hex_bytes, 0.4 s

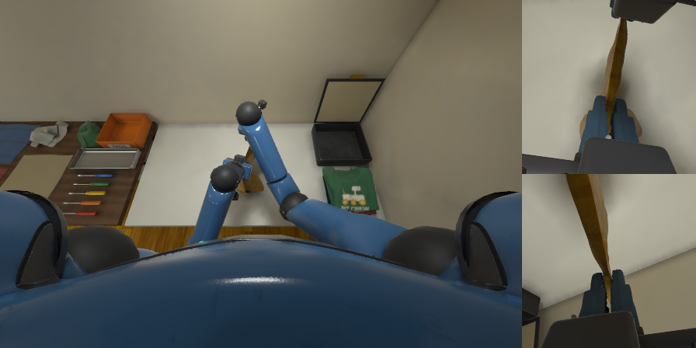R -29 587 478, 4 92 38, -96 -7 26, 9. L -67 591 348, 13 75 65, 96 6 -27, 9. Base. Head 0 63. Camera 796, 0 89 45, 100 0 0

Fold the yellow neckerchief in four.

8EF8BC98881C9396BFF196AB8019238547356AFF1D800800800800800
